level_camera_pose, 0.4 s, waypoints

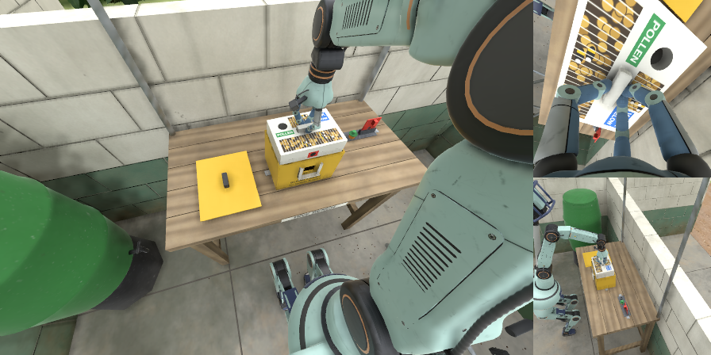R 122 380 442, -5 100 5, -27 -6 96, 7, tips 0 -24 145, 4 3 146, -5 3 146. Base. Camera 602, 0 84 54, 100 0 0
R530595361495600505473494596007t500500500i500500500m500500500 B500500500

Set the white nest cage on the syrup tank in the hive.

R531604362497600507475493596047t500537475i461476450m540476451 B499499500
